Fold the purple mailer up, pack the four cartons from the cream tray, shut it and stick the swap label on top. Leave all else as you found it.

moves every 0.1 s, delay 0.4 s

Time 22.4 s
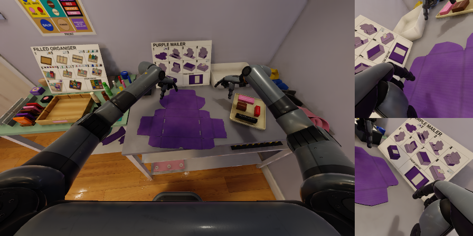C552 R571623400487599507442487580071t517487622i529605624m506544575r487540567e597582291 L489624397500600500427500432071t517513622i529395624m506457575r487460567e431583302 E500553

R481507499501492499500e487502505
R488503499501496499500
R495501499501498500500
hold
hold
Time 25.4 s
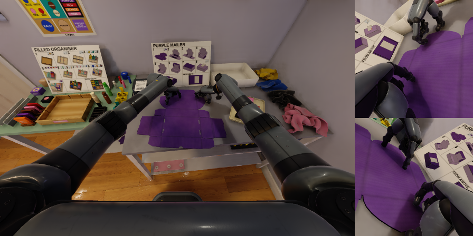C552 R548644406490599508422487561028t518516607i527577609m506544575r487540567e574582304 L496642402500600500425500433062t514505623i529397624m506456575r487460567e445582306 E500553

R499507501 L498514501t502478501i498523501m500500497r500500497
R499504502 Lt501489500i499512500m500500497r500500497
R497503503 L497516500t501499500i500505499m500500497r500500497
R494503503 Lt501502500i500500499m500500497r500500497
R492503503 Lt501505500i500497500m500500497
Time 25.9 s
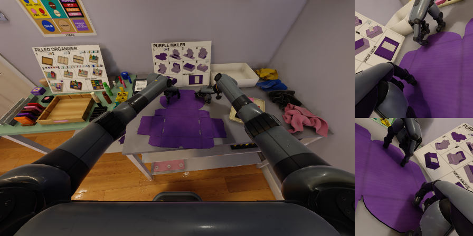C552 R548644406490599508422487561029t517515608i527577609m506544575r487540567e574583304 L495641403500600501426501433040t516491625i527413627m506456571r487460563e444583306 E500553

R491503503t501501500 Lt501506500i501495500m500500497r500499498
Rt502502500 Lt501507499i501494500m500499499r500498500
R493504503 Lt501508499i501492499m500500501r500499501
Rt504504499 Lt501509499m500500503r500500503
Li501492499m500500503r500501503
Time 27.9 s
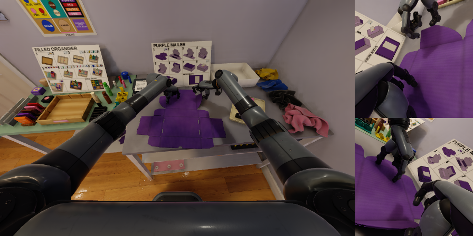C552 R541633406483598514423478560026t520518607i527577609m506544575r487540567e579586300 L495641402501600501426502433048t516499625i527413626m506456573r487459565e444583306 E500553

hold
Rt499498500
R501504502499500499500t499498500
R512504499498499496500
R521502496497496494500t500499500 L499513498
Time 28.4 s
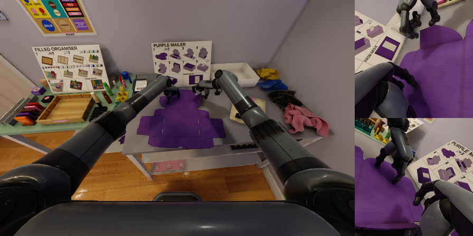C552 R541633406482597514423478560027t519517607i527577609m506544575r487540567e579586300 L495641402501600501426501433049t516500624i527412625m506456573r487459565e444583306 E500553

R522497494502490496500 L499508498
R518491492507486499500 L499502497
R516488490508485500500 L500493489t500502499
R515486489509484500500 L500486477
R514486488509484501500 L498488461t500502499i500498500m500500502r500500502
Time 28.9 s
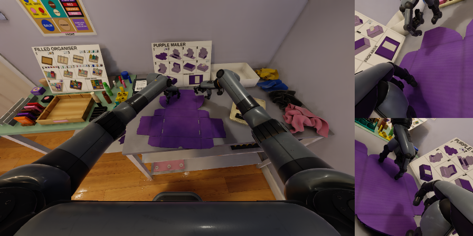C552 R547633404488599511419483556029t517515608i527577609m506544575r487540567e582585299 L495641402501600501426501433049t517500624i527412625m506456573r487459565e443583305 E500553

R512487489508486501500 L497496449
R495504503497505499500 L500501514500500500500t500501500
hold
L503501521
hold
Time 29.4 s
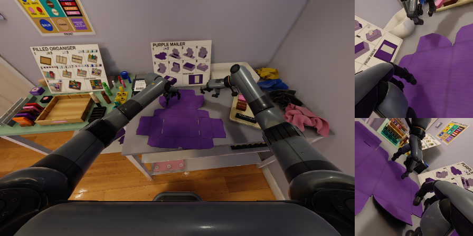C552 R555626398483596524407477527029t517515608i527577609m506544575r487540567e589585295 L495637388500600500426500433055t517502623i528405625m506456574r487459566e428593295 E500553

hold
R498496496501500501500 L498496498
R499498497501499501500 L498498497501499499500
R506495494504493501500 L499499478
R511490491507488501500 L499500456500500500500
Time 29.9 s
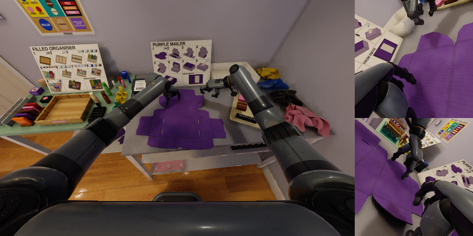C552 R553628399485597521409479534029t517515608i527577609m506544575r487540567e587585295 L495637395500600500426500433056t517503623i528404625m506456575r487459567e435587300 E500553

R509491492505491500500 L499499445
R504496496502497500500 L500500443
R500500500 L499502444
L499502445
L500501444
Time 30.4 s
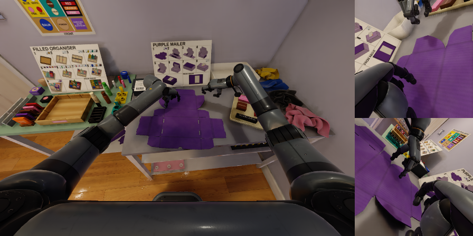C552 R556624396482595526406476522029t517515608i527577609m506544575r487540567e591585293 L494636382500600501426501432056t517503623i528404625m506456575r487459567e424596290 E500553

L500501443
L500501445
R501500500 L500504451
L500510469
L500515488
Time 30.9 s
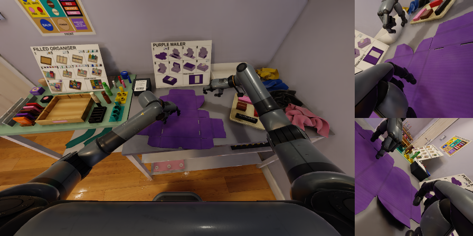C552 R556624396481595526405475521029t517515608i527577609m506544575r487540567e591585293 L494637351501600502426501432056t517503623i528404625m506456575r487459567e412604270 E500553

L500516497
L500514500
L499512499
L499512499
hold
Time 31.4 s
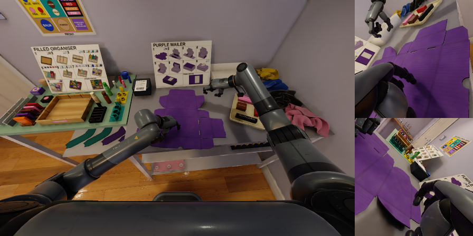C552 R556624396481595526405475521029t517515608i527577609m506544575r487540567e591585294 L494641334500600501426501432056t517503623i528404625m506456575r487459567e408607260 E500553

Lt500498501
Li500498500
Lt500497501
R500501502 Lt501497500
hold
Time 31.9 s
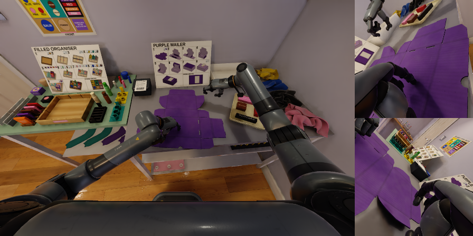C552 R556624396481595526405475521029t517515608i527577609m506544575r487540567e591586294 L494641335501600501426502432057t516505623i528406625m506456575r487459567e408607260 E500553

R500502502 Lt501497500
Lt501496501i500498500
hold
Li500497500
Rt500500501i500501502 Lt501496501
Rt500496507i500507509m500501511r500499505 Lt501496501i500497499
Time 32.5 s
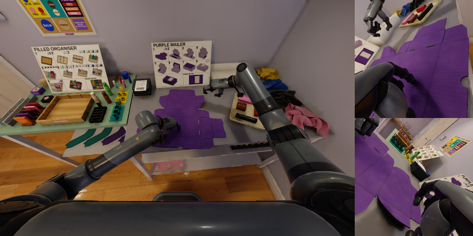C552 R556624396481595526405475521029t517515608i527577609m506544575r487540567e591585294 L494641335501600502426502432057t517504623i528405625m506456575r487459567e408607260 E500553

Rt499487514i501517515m500510531r500501524
Rt499477513i502522512m500538546r499527549 Lt501495501
Rt500477506i501516505m500559536r496555548
Rm500552516r495563527
Ri500505499m500526501
Rm500510499
Rt500499500r499507499 Lt501495500
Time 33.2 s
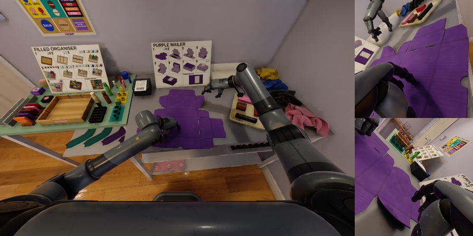C552 R556624396481595526405475521079t516494623i529601625m506577623r486563616e591585294 L494641335501600501426501432057t517504624i528405625m506456575r487459567e408607260 E500553

hold
hold
R498503501501498501500t500509502i500498501m500498500r500498500
R495505500503496502500t500515502i499493501m500492500r501492500
R494506500503495502500t500517501i499489501m500488500r501488500 Lt501494502
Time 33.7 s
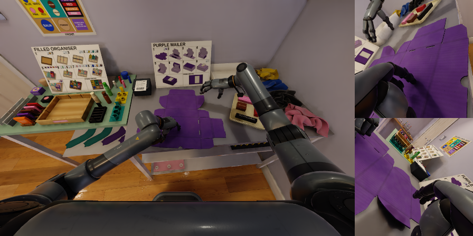C552 R556624396481595526405475521096t517487622i529606623m506607625r482607621e591585294 L494641335501600501426501432057t517504623i528404625m506456575r487459567e408607260 E500553

R494506500503495502500t500513500i499488500m500488500r501489500
R493506500503496502500t500511500i499488500m500488500r501489500 Lt502494502
R493507499503496502500t500513500i499488500m500488500r501489500
R494506500504495502500t500516500i499487500m500488500r501489500 Lt502494501
R495506500503495501500t500512500i499488500m500488500r501489500
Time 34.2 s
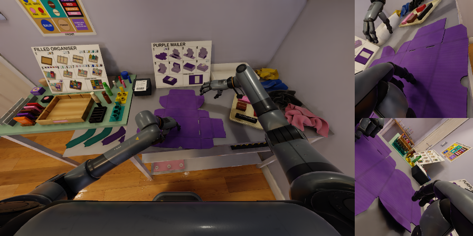C552 R554625396477593530405472513074t517505624i528595625m506595624r483596621e589586294 L494641335501600501426501432057t517504624i528404625m506456575r487459567e408607260 E500553

R494510501502497501500t500502500i499488500m500488500r501488500
R494514502t500501500i500495500m500493500r501489500 Lt502494500
R495516503t500501500i500495500m500495500r500494500 Li500498500
R495516503m500497500r500496500
R495516502t500508498i500494499m500497499 Lt502493501
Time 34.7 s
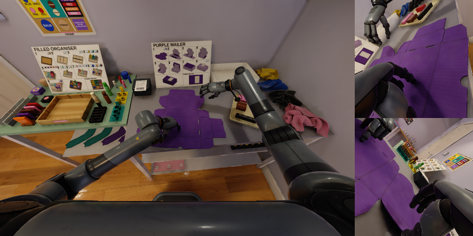C552 R550629395472590533405469504038t517521624i526575625m506577625r485578621e587588295 L494641335501600501426501432057t517503624i528404625m506456575r487459567e408607261 E500553

R495515502t500501500i500499500m500499500
R490509503500500498500
R485502502499500497500
R483498502499500496500
R483498502500501494500
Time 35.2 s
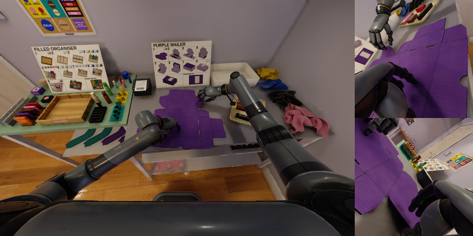C552 R547637396472590533405469504027t517526623i526569624m506571624r485571621e583589296 L494641335501600501426501432057t517504623i528404625m506456575r487459567e408607260 E500553

R482497503500500492500 Lt502493502i500499500
R483497502499500491500
R485497502499500492500t500502500 L499512500t502492502
R487497502500500492500t500504499
R489497502500500492500
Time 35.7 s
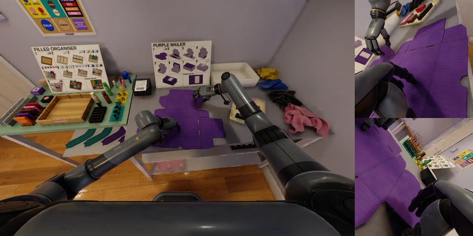C552 R538636396481593533402478504033t517521624i526570625m506571625r485571621e581590296 L494641335501600501426501432057t517504623i528404625m506456575r487459567e408607260 E500553

R491497502500500493500t500506499
R494499501499500496500
Rt501506499 Lt500493501
Rt501506499
R499501501t501507499
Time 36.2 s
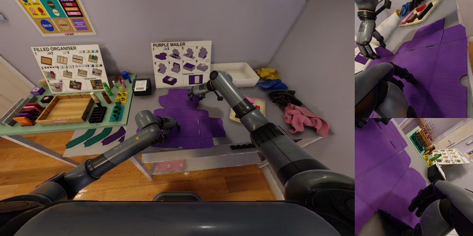C552 R533634397495594533400493505034t516520624i526570625m506571625r485571621e579588298 L494641335501600501426501432057t518503624i528404625m506456575r487459567e408607260 E500553

Li500501500
Rt501506500 Lt500493500
hold
R500501501500500499500t501501500i500496500m500496500r500495500
R504500501500500498500t501500500i500495500m500495500r501494500
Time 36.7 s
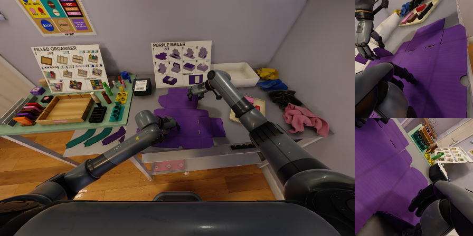C552 R532634397496595532400495505032t516522623i526570625m506571625r485571621e579588298 L494641335500600501427501432057t517503624i528404625m506456575r487459567e408607261 E500553

R506499500499500497500t500499500i500495500m500495500r501494499 Lt500492501
R506500500499500497500i500495500m500495500r501494499 Li500502500
R505500501500500497500i500495500m500495500r501494500
Ri500495500m500495500
Ri499495500m500495500r500495500 L500511499i500503501
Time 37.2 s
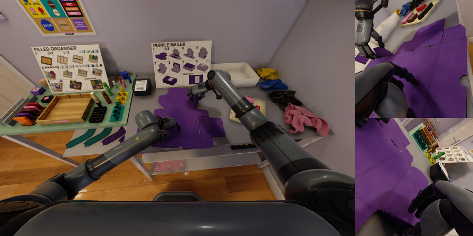C552 R534633397499595532400497505028t517521624i525566625m506566625r486565621e580588298 L494641335501600501427501432057t517503623i528403625m506456575r487459567e408607260 E500553

Ri499495500m500495500r500494500
Ri499494500m500495500r500495500 Lt500492502
Ri499494500m500495500r500495500 Li500503501
Ri499495500m500495500 Li500503501
Rt500507499i500498499m500499499r500496500
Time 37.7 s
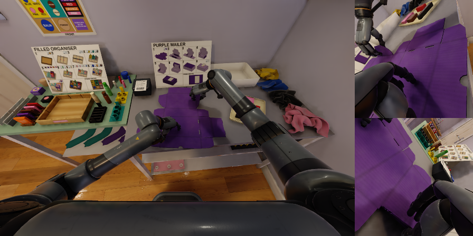C552 R535633396502595532400500505021t517521624i525558625m506559625r487557621e580587298 L494641335501600501427501432057t517503623i528403625m506456575r487459567e408607260 E500553

Rt501519496i499493496m500498498r500497500 L499512499i500503500
Rt503532490i499486493m500494496
Rt505540482i498481490m500490495 Lt500491501
Rt505532484i499483490m500492496
R498501501t505533484i498478489m500492497r501493497
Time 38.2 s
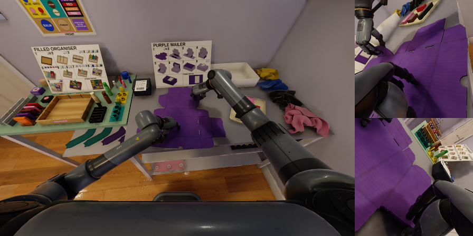C552 R535633396502595532400500505009t517527623i524550624m506553624r487550621e580587298 L494641335501600501427501432057t517504624i528404625m506456575r487459567e408607260 E500553

Ri498477488m500491496 Li500504501
R500496499501499500500i498477488
R500487495503500500500t506534483
R500481491504500500500e518503490
R500479488504500500500
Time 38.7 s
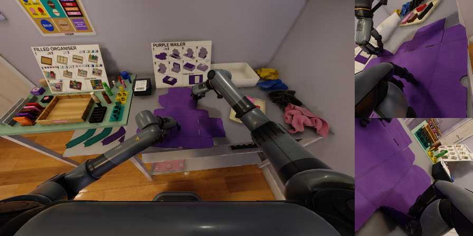C552 R535633396501595532400500505000t516535622i524548623m506549622r487549621e580587298 L494641335501600501427501432057t517504624i528404625m506456575r487459567e408607260 E500553

R500480487
R500481486501501500500t506535482r500497499
R499482484502500500500 Lt500492501
R499484481502500500500
R499485480501501500500
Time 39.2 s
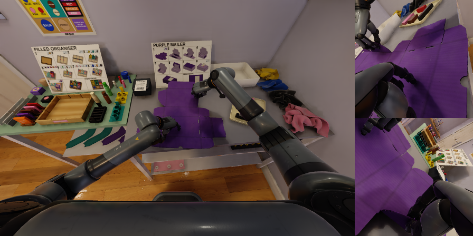C552 R535623391501592538400500504000t516534622i523547623m506548622r487547620e588589293 L494641335502600502426503432057t516503624i528404625m506456575r487459567e408607260 E500553

R499486480501501500500 Lt501492501
R499488479502500500500m500494498
R499491477502500500500
R499493477502501500500
R498493477502500500500 Lt502492501
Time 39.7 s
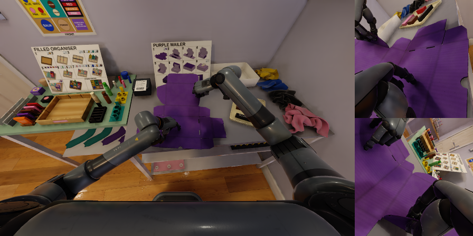C552 R534614381502590544400500505000t516534622i523547623m506547621r487548620e596591285 L494641334502600502426503433057t516504624i528405625m506456575r487459567e408607260 E500553

R498495476502500500500t507535482i498476486m500491496r500496498
R498498476503500500500
R499501476503500500500
R499503475502501500500
R499505475502501500500t508538481i498475485r500498499 Lt503491501
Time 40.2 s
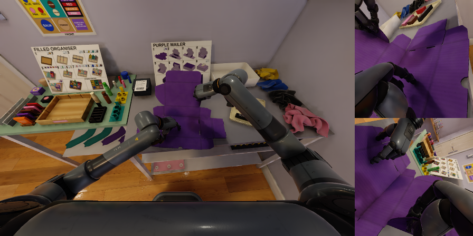C552 R534610368502586551400500504000t516535622i523547623m506547622r487547620e603594275 L494641334502600502426503433057t516504623i528404625m506456575r487459567e408607260 E500553

R498506476503500500500
R498506476503500500500
R498506476e503507476 Lt504491502
R499503487e500505488
R500499506497500500500e498499508 Li499504500
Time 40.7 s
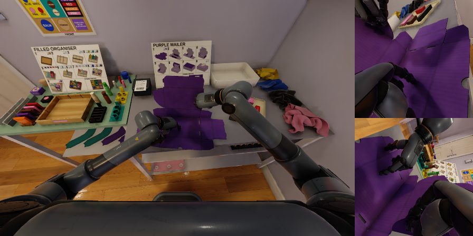C552 R533611354502582558400500504000t516536622i523546623m506546622r487547620e607598262 L494641334502600502426502433057t516504623i528404625m506456575r487459567e408607260 E500553

R500497520495500500500r500499500
R500497526495500500500
R499497527495500500500
R499497525496500500500 Lt504491501
R500497523497500501500 Li500505501
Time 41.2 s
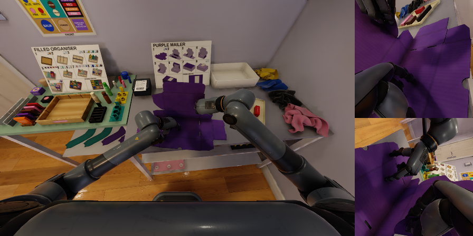C552 R533612352503582557400500505000t516534623i523547624m506547623r487547620e607599260 L494641334501600501425502433057t516504624i528404625m506456575r487459567e408607260 E500553

R500497523497500501500
R500497519498500500500
Rt507538480m500490494 L498512499i499506502
R501498503
L499512498
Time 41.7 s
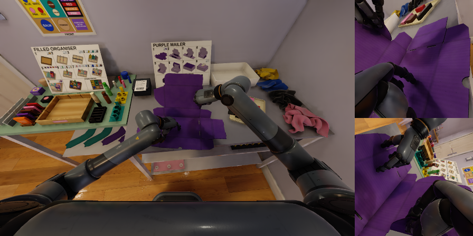C552 R533610364502586551400499505000t517534623i523547624m506547624r487548621e604595272 L494641335501600501426501433057t518503623i528403624m506456575r487459567e408607261 E500553

Lt501492502i499507501
hold
R500501501t503521493i499487494m500494497r500499499
R500501501t501500500i500499500m500499500r500499500 Lt500492501
Rt500499500i500501500m500501500r500501500
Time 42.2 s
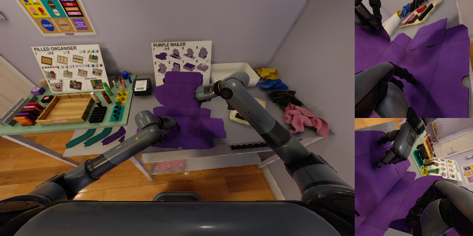C552 R534610367502586550400499505000t517534623i523546624m506548624r487548621e603595274 L494641335502600502426502432056t518503624i528404625m506456575r487459567e408607260 E500553

Rt500500499i500505501m500502499r500502500 Lt500493501
Rt500501499i500504501m500503500r500503500
Rt500500499i501508502m500504500r500503500
Rt500495500i502517501m500513501r499511500 Li499507500
R499501501t501490499i502521501m500516500r499516501
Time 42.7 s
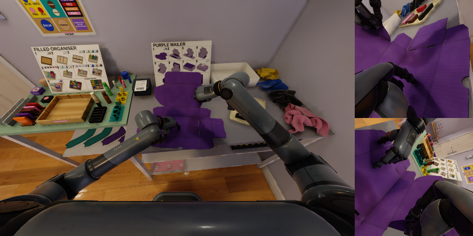C552 R534610367502586551400499505001t516529624i523546623m506548624r487549621e603595274 L494641335501600501427502432056t518503624i528404625m506456575r487459567e408607260 E500553

R499501501t501484499i502522499m500519500r498519500 Lt500494500
Rt501484499i502517500m500515500r499512500
Rt501487499r499510499
hold
Rt500501501i500501500 Lt500493501
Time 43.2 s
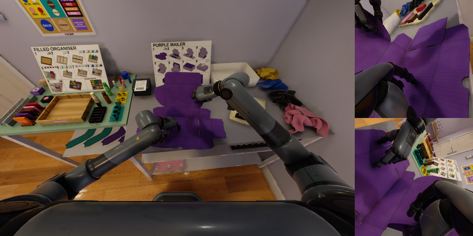C552 R533610367502586551400499505031t517518623i525566625m506566624r486566622e603595274 L494641335501600501427501432056t517503624i528405625m506456575r487459567e408607260 E500553

Rt499508501m500501500
R502499496496500500500t499510501
R506496487491500500500t500508500
R511494483487501501500t500505500 Li499506502
R515495485484503501500
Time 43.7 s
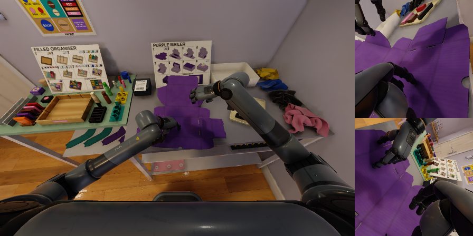C552 R533610367502586551400499505050t517509623i526576625m506575624r485576621e603595274 L494641335501600501427501432057t517504623i528404625m506456575r487459567e408607260 E500553

R518497492484504502500
R520498501486506502500
R519499505487507502500
R519500506487507502500
R519501506487507502500
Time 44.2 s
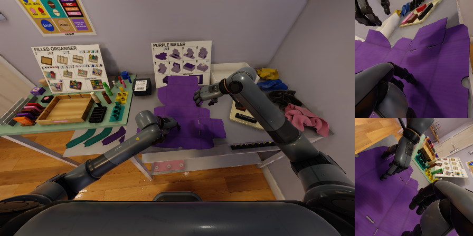C552 R540608359501596530400499509042t517518623i526576625m506576624r485576621e606591274 L494641335501600501427502432056t517503623i528404626m506456575r487459567e408607260 E500553

R519501506488507502500 Lt499493502i499506500
R519501506488507502500 Lt500492502
R520500506487507502500
R515500505490506501500 Lt500492501
hold
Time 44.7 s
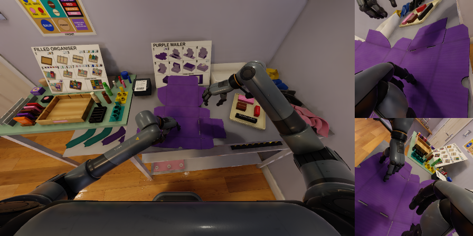C552 R551607360500600506403498522042t517518623i526576625m506576624r485576621e607588278 L494641335501600501427502432056t517503623i528405625m506456575r487459567e408607260 E500553

hold
R499501501500500500500
Lt500493501
R506510506498503502500t500494500i501506500m500506500r499506500 L497505499t500495501i500503501
R516526513495507504500t500488500i501512500m500512500r499512500 L495494500500500500500t500496501
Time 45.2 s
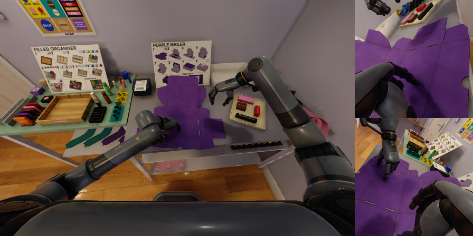C552 R557607361497600493405500530042t517518623i526576625m506576624r485576621e607586280 L494641335501600501427501432056t517503624i528405625m506456575r487459567e408607261 E500553

R523537517493511506500t500484500i502516500m500516500r499516500 L486488505500495500500i500502501
R526539517493512507500t500482500i502517500m500517500r499515500 L472491510500487500500t500504499i500498500
R522538515493512507500t500482499i502516499m500517500r499516500 L462498513501483500500t500506499i500496499
R516538515493511506500t500485498i501513499m500515500r499514500 L458501514500482500500i500496499
R505533512493508506500m500509500 L459501515500481500500
R493525507493504505500i500504499r500505500 L459502516500481500500
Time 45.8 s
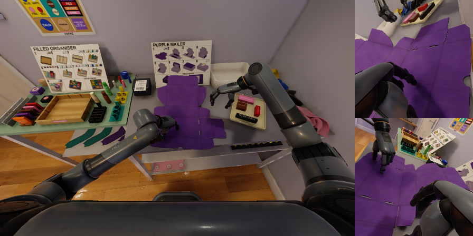C552 R564619366489598485409496542069t517505624i527590625m506590625r484590621e604588279 L490638335500600500431501428051t517499625i528407626m506456575r487459567e406606258 E500553

R487518504494502504500 L460502516500481501500
R485514502495502503500 L461502516500481501500
R489510501497501502500 L468505514500485500500
L478509511501490500500
R499501500 L488513506501494501500
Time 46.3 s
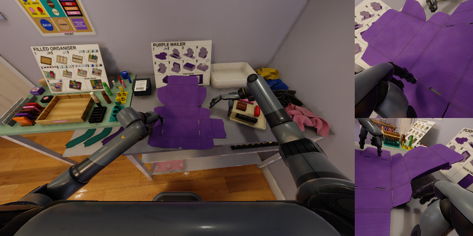C552 R567636371474593474417493555096t516487622i529606623m506607625r482607621e597590285 L467639343501600500460501408059t517505624i528403625m506456575r487459567e402605250 E500553

R500500500500500500500 L496515502
L499516499t500499500
hold
L498516498
Lt500497500i500499500
